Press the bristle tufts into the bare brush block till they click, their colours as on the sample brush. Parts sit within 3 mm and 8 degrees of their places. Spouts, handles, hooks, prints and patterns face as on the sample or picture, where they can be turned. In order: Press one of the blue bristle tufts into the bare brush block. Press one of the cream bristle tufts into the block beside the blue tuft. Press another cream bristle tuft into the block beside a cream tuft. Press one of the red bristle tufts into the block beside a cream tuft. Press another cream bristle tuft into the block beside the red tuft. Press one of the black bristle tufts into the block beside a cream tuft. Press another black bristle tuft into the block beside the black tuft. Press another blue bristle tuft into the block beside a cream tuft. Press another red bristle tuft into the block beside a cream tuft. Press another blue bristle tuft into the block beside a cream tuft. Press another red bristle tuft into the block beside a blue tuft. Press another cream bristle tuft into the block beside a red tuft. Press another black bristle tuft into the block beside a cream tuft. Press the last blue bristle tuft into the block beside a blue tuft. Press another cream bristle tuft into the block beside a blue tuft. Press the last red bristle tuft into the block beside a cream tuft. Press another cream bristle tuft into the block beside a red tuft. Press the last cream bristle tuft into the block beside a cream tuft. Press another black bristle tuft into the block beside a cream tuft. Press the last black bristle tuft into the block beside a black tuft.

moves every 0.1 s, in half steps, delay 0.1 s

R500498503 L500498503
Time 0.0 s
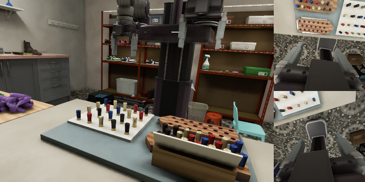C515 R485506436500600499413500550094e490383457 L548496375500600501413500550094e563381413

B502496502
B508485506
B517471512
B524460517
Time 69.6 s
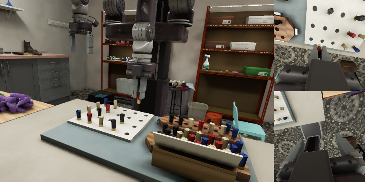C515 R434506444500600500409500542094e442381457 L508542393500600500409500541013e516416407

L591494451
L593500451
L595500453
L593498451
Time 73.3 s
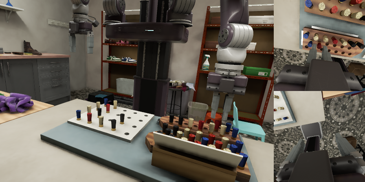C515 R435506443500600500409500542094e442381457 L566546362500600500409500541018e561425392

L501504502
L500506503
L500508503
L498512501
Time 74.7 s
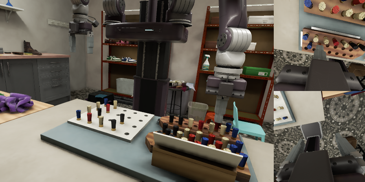C515 R434506444500600499409500542094e442381457 L566549362501600499409501540000e561428391

L490464507
L476466515
L450480534
L428488543500500500525
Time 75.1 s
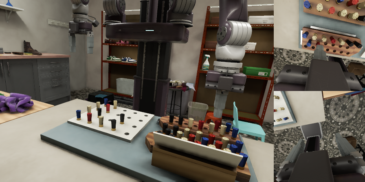C515 R435506443500600500409500542094e442381457 L564544363500600500409500541000e560422393

L408494547
L399498552
L396500554501500502500
L396498554
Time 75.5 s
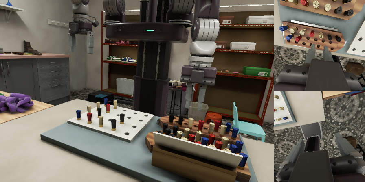C515 R435506443500600500409500542094e442381457 L547542372501600500409501541025e547418395

L395498557
L394498555
L395500557
L396500554
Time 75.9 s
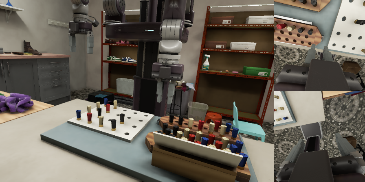C515 R435506443500600500409500542094e442381457 L525542383501600500409501541025e530417400

L396498554
L394498555
L394498555
L394500555
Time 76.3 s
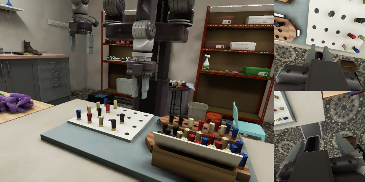C515 R435506443500600500409500542094e442381457 L504542394501600500409501541025e513417408

L394502555
L399506554
L413518547
L430532536
